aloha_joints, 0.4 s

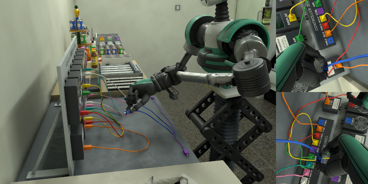R joints 26 24 -59 122 -25 -71 -11, 476 -20 896, 74 -45 -51, 53 85 3, 2, tips 14 36 124, 16 61 125, 7 45 62, -10 43 56, -22 42 51. L joints 74 67 -90 133 6 -66 14, 505 223 936, 62 58 -52, -65 76 8, 2, tips 12 -34 124, 22 -58 126, 7 -45 63, -10 -43 56, -22 -42 51. Torso joints 255. Base. Camera 626 1168 1336, -15 -93 -32, -99 16 -1
[1.296, 1.176, -1.573, 2.318, 0.102, -1.153, 0.252, 0.02, 0.012, -0.034, 0.124, 0.022, -0.058, 0.126, 0.007, -0.045, 0.063, -0.010, -0.043, 0.056, -0.022, -0.042, 0.051, 0.461, 0.413, -1.021, 2.133, -0.437, -1.247, -0.189, 0.02, 0.014, 0.036, 0.124, 0.016, 0.061, 0.125, 0.007, 0.045, 0.062, -0.010, 0.043, 0.056, -0.022, 0.042, 0.051, 0.255, 0.000, 0.000, 0.000]

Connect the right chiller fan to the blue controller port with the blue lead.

[1.306, 1.284, -1.565, 2.281, 0.061, -0.785, 0.162, 0.00, 0.020, -0.054, 0.117, 0.020, -0.038, 0.117, 0.007, -0.045, 0.063, -0.010, -0.043, 0.056, -0.021, -0.042, 0.052, 0.577, 0.299, -1.100, 1.942, -0.275, -1.026, -0.304, 0.01, 0.018, 0.057, 0.116, 0.019, 0.042, 0.118, 0.007, 0.045, 0.063, -0.010, 0.042, 0.056, -0.021, 0.041, 0.051, 0.255, 0.000, 0.000, 0.000]
